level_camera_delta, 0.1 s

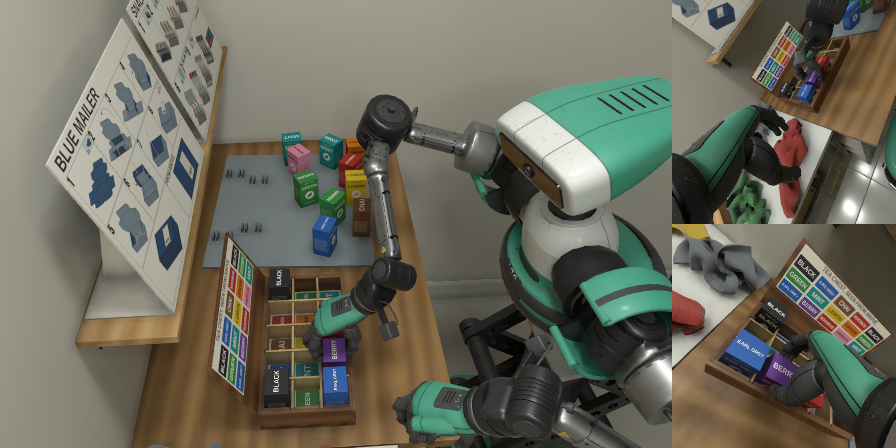R -12 929 649, 0 100 -1, -100 -1 -6, 42, tips 15 18 124, 24 75 125, 6 75 125, -10 42 56, -22 42 51. L 137 783 410, 0 100 0, 85 0 -53, 60, tips 15 -9 125, 24 -84 126, 6 -84 125, -10 -40 66, -21 -39 59. Base. Camera 1026, -1 68 74, 100 1 0

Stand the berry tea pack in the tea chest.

R500501501500500500505t500497500i500503500m500503500r500500500l501499500 L500500500500500500501t500500500i500500500m500501500r500500499l500500500
